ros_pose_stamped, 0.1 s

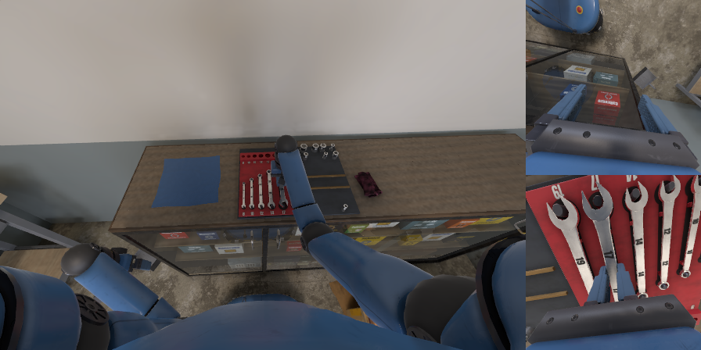R 586 -107 1047, 0 0 -100, 0 100 0, 17. L 278 449 1003, 12 0 -99, 0 100 0, 94. Base. Camera 105 -4 1743, 60 -3 -80, -5 -100 0
right_pose: {position: {x: 0.5863, y: -0.1069, z: 1.0468}, orientation: {x: 0.002, y: 1.000, z: -0.001, w: 0.002}}
right_gripper: {position: 0.0171}
left_pose: {position: {x: 0.2780, y: 0.4489, z: 1.0034}, orientation: {x: 0.002, y: 0.998, z: 0.001, w: 0.061}}
left_gripper: {position: 0.0940}
base: {forward: 0.0000, left: 0.0000, turn_left: 0.000}

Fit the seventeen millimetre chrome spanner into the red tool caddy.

right_pose: {position: {x: 0.5854, y: -0.1068, z: 1.0470}, orientation: {x: 0.002, y: 1.000, z: -0.001, w: 0.000}}
right_gripper: {position: 0.0002}
left_pose: {position: {x: 0.2780, y: 0.4495, z: 1.0032}, orientation: {x: 0.002, y: 0.998, z: 0.001, w: 0.061}}
base: {forward: 0.0001, left: 0.0001, turn_left: 0.000}
